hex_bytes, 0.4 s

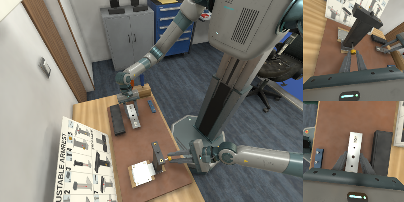R -129 764 578, 14 95 -28, -95 4 -31, 49. L 91 717 279, -80 58 15, -26 -57 78, 20. Base. Camera 809, -1 74 68, 100 1 0

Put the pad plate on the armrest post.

7FC801801800800800B148478118457DC7D8820EAF800800800
